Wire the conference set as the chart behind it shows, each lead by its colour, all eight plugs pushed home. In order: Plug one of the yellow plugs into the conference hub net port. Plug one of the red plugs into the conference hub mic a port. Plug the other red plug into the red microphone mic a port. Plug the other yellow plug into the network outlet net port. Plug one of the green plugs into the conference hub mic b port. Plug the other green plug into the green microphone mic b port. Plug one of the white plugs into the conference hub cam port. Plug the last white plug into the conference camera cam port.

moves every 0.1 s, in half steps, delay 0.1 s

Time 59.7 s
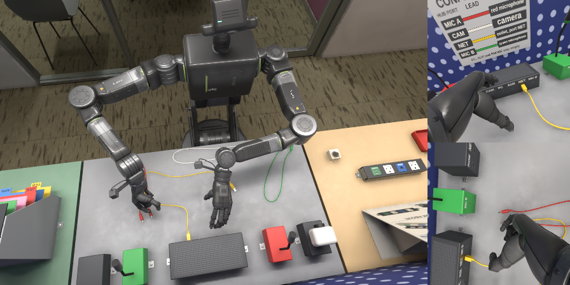C563 R450735292567554449435575495034t516512613i515579611m506543575r490540566l479539559e389681379 L504730291466587465475527593096t515512623i521394624m504394625r487393622l472396602e589690360

R490502508502492540500t501510497i501490499
R490502510502490540500t501511499i501495500
R490502512502490540500i501495500
R488502511501492541500t500497500i501498499m500500499e519486475
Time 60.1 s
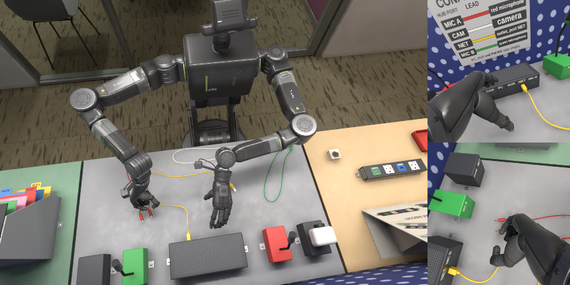C563 R447737293552572454417555491016t517525606i517568608m506543575r490540566l479539559e392679375 L504730291466587465475527593096t515512623i521394624m504394625r487393622l472396602e589690360

R490504510501492541500t500495500i500498500
R490504510502492540500t500499500i500499500
R490504510502492540500t500503500
R490506510502492540500t501505500i500499500m500500501
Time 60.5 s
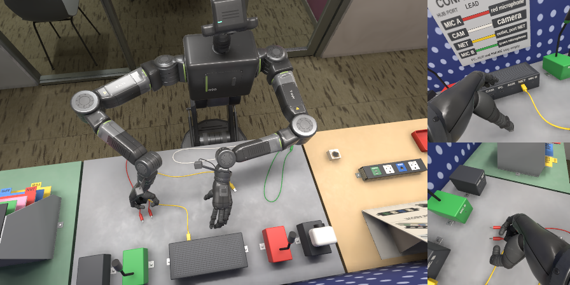C563 R444738295534584457406531487015t517524607i518566608m506543574r490540566l479539559e395677371 L504730291466587465475527593096t515512623i521394624m504394625r487393622l472396602e589690360

R490516510502492540500t500502499i500496499m501500500
R492530510502492536500t501505498i501493497m500500498r500500497l500501498
R496548509501494524500t500500499i500499500m500501500r499500500l501500500
R499558506501498512500t500500501i500503501m500500501r500500501l500500501
